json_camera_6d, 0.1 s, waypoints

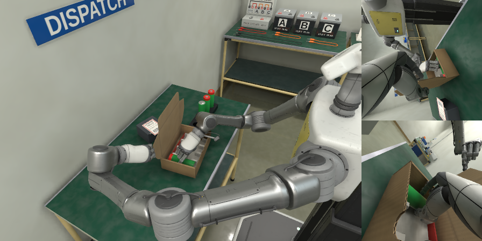R 6 196 1161, -38 73 57, -55 32 -77, 20, tips 14 26 134, 22 74 136, 7 49 68, -11 47 60. L -146 132 971, 7 -5 100, -100 -1 6, 17, tips 15 -28 134, 16 -74 135, 7 -47 80, -11 -43 71. Base. Camera 939, -3 -76 -65
{"right": {"position": [0.006, 0.196, 1.161], "rotation": [0.745, 0.607, -0.276, -0.548, 0.322, -0.772], "gripper": 0.020, "thumb": [0.014, 0.026, 0.134], "index": [0.022, 0.074, 0.136], "middle": [0.007, 0.049, 0.068], "ring": [-0.011, 0.047, 0.060]}, "left": {"position": [-0.146, 0.132, 0.971], "rotation": [-0.007, 0.999, 0.046, -0.998, -0.010, 0.065], "gripper": 0.017, "thumb": [0.015, -0.028, 0.134], "index": [0.016, -0.074, 0.135], "middle": [0.007, -0.047, 0.080], "ring": [-0.011, -0.043, 0.071]}, "base": [0.000, 0.000, 0.000]}

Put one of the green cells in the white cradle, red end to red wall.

{"right": {"position": [0.005, 0.196, 1.163], "rotation": [0.714, 0.631, -0.303, -0.588, 0.305, -0.749], "gripper": 0.004, "thumb": [0.024, 0.060, 0.122], "index": [0.022, 0.040, 0.122], "middle": [0.007, 0.049, 0.068], "ring": [-0.011, 0.047, 0.060]}, "left": {"position": [-0.146, 0.132, 0.971], "rotation": [-0.008, 0.999, 0.045, -0.998, -0.010, 0.065], "gripper": 0.018, "thumb": [0.015, -0.028, 0.134], "index": [0.016, -0.074, 0.135], "middle": [0.007, -0.047, 0.080], "ring": [-0.011, -0.043, 0.072]}, "base": [-0.001, -0.001, 0.000]}
